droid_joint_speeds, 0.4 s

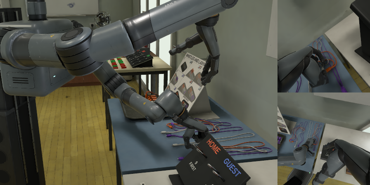R joints 79 49 -44 57 -88 107 -152, 589 -138 385, -62 24 -75, 78 15 -61, 96, tips 17 -13 122, 29 106 123, 6 107 125, -18 107 121. L joints 35 13 -50 79 -3 -79 80, 632 30 27, 6 -4 -100, -92 -38 -4, 10, tips 17 -28 108, 26 -65 110, 6 -44 75, -13 -40 67. Torso joints 658. Base. Camera 597 -975 558, -18 94 -30, 98 18 -1

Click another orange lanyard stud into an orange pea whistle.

[0.00, 0.00, 0.00, 0.00, 0.00, 0.00, 0.00, 0.00, 0.000, 0.000, 0.000, 0.000, 0.000, 0.000, 0.000, 0.000, 0.000, 0.000, 0.000, 0.000, -0.05, -0.01, -0.05, -0.11, -0.03, 0.20, 0.12, 0.89, 0.000, 0.000, 0.000, 0.000, -0.002, -0.002, 0.000, 0.000, 0.000, 0.000, 0.000, 0.000, -0.001, 0.000, 0.000, 0.000]
